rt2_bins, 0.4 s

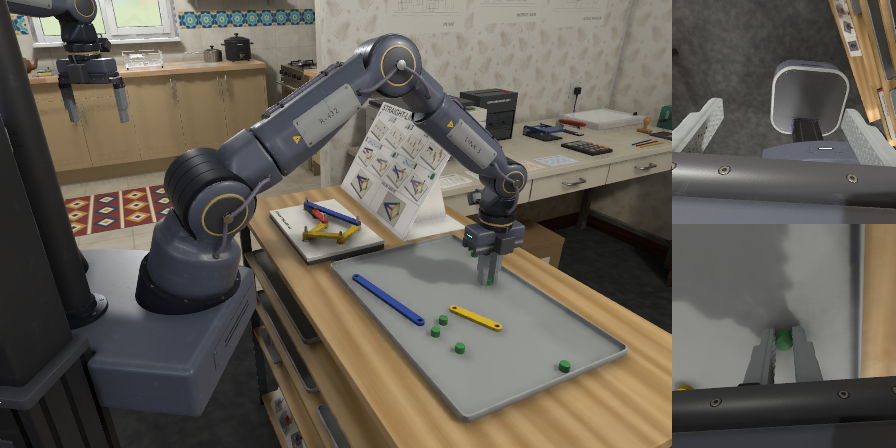R 313 -669 21, 0 0 -100, 45 -89 0, 15. L 402 191 327, 0 0 -100, 0 -100 0, 110. Base. Camera -544 -484 536, 89 14 -42, 14 -99 -2

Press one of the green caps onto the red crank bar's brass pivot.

0 139 145 171 128 128 121 254 128 128 128 128 128 128 0 128 128 128
